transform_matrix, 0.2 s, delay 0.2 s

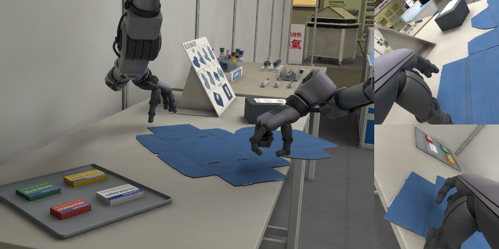R 146 -90 858, -1 16 -99, -1 99 16, 28, tips 15 17 108, 24 76 109, 5 44 74, -11 40 66, -27 37 60. L 583 82 878, 10 -13 -99, -58 80 -16, 95, tips 15 9 124, 25 -101 126, 5 -102 125, -16 -102 122, -39 -99 104. Base. Camera -978 471 1242, 93 -28 -24, -28 -96 3
right matrix: -1.000 -0.009 -0.005 0.146 -0.010 0.987 0.159 -0.090 0.004 0.159 -0.987 0.858; gripper: 0.028; thumb: 0.015 0.017 0.108; index: 0.024 0.076 0.109; middle: 0.005 0.044 0.074; ring: -0.011 0.040 0.066; little: -0.027 0.037 0.060
left matrix: -0.809 -0.580 0.095 0.583 -0.588 0.799 -0.127 0.082 -0.003 -0.158 -0.987 0.878; gripper: 0.095; thumb: 0.015 0.009 0.124; index: 0.025 -0.101 0.126; middle: 0.005 -0.102 0.125; ring: -0.016 -0.102 0.122; little: -0.039 -0.099 0.104
base: 0.000 0.000 0.000

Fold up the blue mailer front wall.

right matrix: -1.000 -0.018 -0.007 0.146 -0.019 0.987 0.159 -0.092 0.004 0.159 -0.987 0.829; index: 0.023 0.076 0.109
left matrix: -0.809 -0.580 0.096 0.582 -0.588 0.799 -0.126 0.082 -0.004 -0.158 -0.987 0.849; gripper: 0.094; thumb: 0.015 0.008 0.125; index: 0.026 -0.102 0.126
